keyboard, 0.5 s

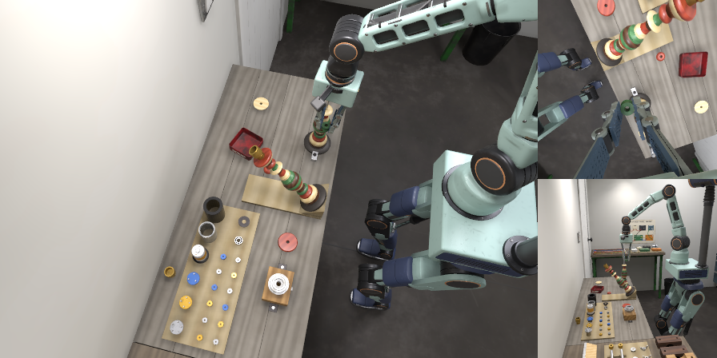R 160 803 536, 0 100 -1, -93 0 36, 21. Base. Camera 1077, 1 91 42, 100 -1 0

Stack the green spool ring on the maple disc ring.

> d15 r18 w92 x11
